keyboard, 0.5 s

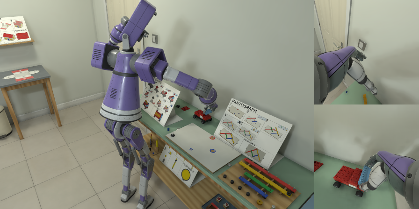R 384 888 1492, -21 93 31, 83 0 55, 58, tips 14 11 124, 24 83 125, 7 84 125, -10 43 55. L -87 399 1924, 76 65 -2, 3 -6 -100, 96, tips 15 12 123, 21 -106 124, 4 -106 125, -13 -107 122. Base. Camera 981, 0 48 87, 100 1 0

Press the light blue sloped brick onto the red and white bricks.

R> f2 x15 thumb 2 0 1
